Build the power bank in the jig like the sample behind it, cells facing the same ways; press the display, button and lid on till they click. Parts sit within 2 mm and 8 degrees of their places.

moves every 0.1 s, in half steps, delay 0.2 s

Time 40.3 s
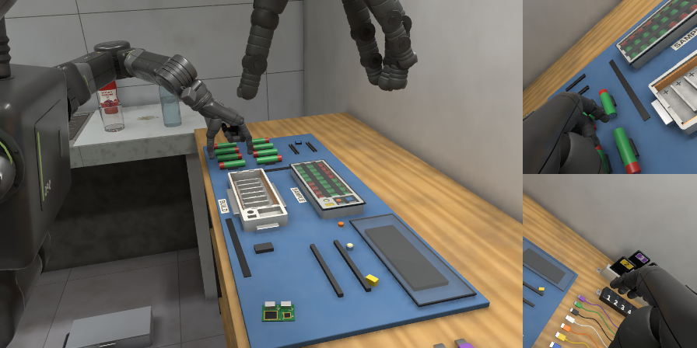C524 R510517336500600500598500521096t515488623i521606624m504606625r487607622l472604602e451514277 L475588482500600500402500479055t515501624i515405625m506456574r490460566l479461560e396537534

L501508499499500501500t500494500i500505500
L503520497
L501524499t500494500i500505500
L499520499t500494500i500505500
L499512499t500494500i500505500
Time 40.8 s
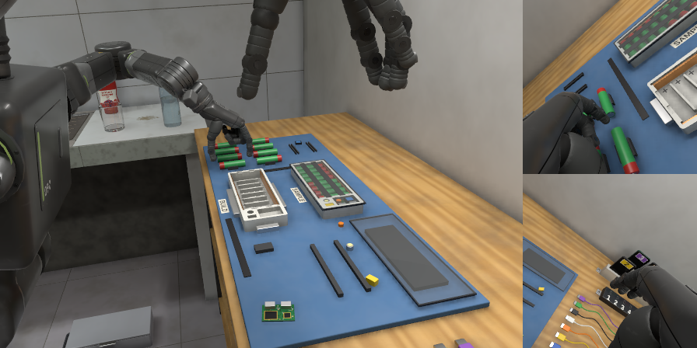C524 R510517335500600500598500521096t515488623i521606624m504606625r487607622l472604602e451514277 L476591481500600500402500479049t515497624i515409625m506456574r490460566l479461560e396537533

Lt500495500i500505500
Lt500500501i500505500
Lt500498500i500502500
Lt500492500i500506500m500500498r500500498l500500498
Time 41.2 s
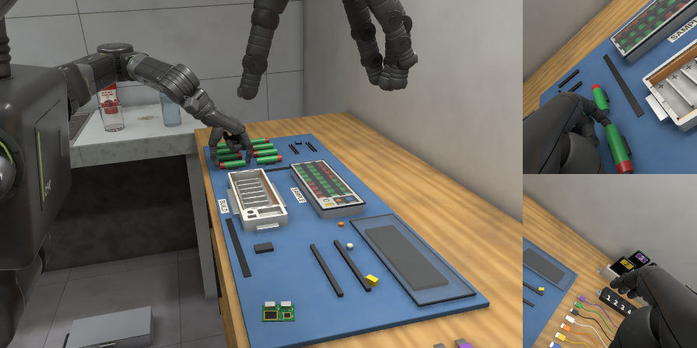C524 R510517336500600500598500521096t515488623i521606624m504606625r487607622l472604602e451514277 L476594481500600500402500479042t515492624i515414625m506456574r490460566l479461560e397538533

Lt501487499i501510500m500500497r500500497
Lt501487499i501511499m500500497l501500497
Li501512499m500500497r500500497
Lt500488499m500500497r500500497l501499497
Lm500500497r500500497
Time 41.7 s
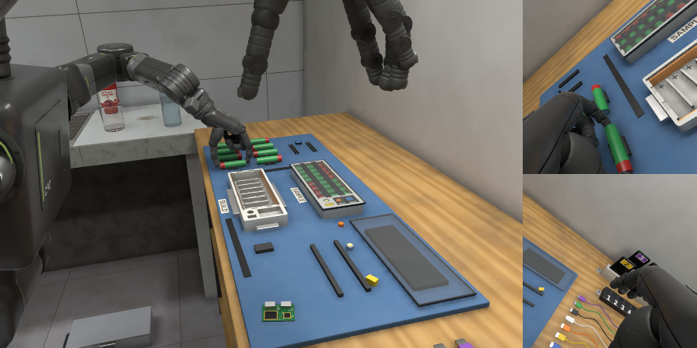C524 R510517336500600500598500521096t515488623i521606624m504606625r487607622l472604602e451514277 L476594481500600500402500479039t515490624i515415625m506456571r490460563l479461557e397538533

Lm500500497r500500497l500500498
L499490499m500500497r500500497l500500498
L501474493
L508460472m500500497r500499498l500499498
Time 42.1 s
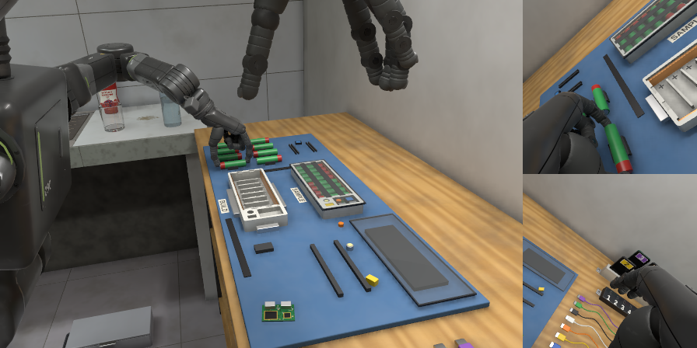C524 R510517336500600500598500521096t515488623i521606624m504606625r487607622l472604602e451514277 L476594481500600500402500479039t515490624i515415625m506456567r490460560l479460554e397538533

L517456439
L525466408e606458471
L531480391m500499498r499499499l500499499
L533492385
